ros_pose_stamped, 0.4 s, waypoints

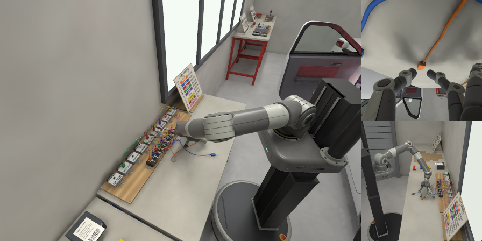R 433 -244 40, -44 -49 -76, 74 -67 1, 24, tips 0 -25 176, 30 121 160, 0 23 178, -30 124 157. Base. Camera 528 639 951, 4 -76 -65, -100 -4 -1
pose: {position: {x: 0.4326, y: -0.2437, z: 0.0399}, orientation: {x: 0.857, y: 0.379, z: -0.318, w: 0.144}}
gripper: {position: 0.0239}
thumb: {thumb_x: 0.0000, thumb_y: -0.0246, thumb_z: 0.1759}
index: {index_x: 0.0303, index_y: 0.1215, index_z: 0.1599}
middle: {middle_x: 0.0000, middle_y: 0.0225, middle_z: 0.1780}
ring: {ring_x: -0.0303, ring_y: 0.1244, ring_z: 0.1570}
base: {forward: 0.0000, left: 0.0000, turn_left: 0.000}

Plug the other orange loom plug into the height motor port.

pose: {position: {x: 0.4328, y: -0.2441, z: 0.0223}, orientation: {x: 0.869, y: 0.353, z: -0.321, w: 0.133}}
gripper: {position: 0.0244}
thumb: {thumb_x: 0.0000, thumb_y: -0.0247, thumb_z: 0.1758}
index: {index_x: 0.0303, index_y: 0.1250, index_z: 0.1564}
middle: {middle_x: 0.0000, middle_y: 0.0224, middle_z: 0.1780}
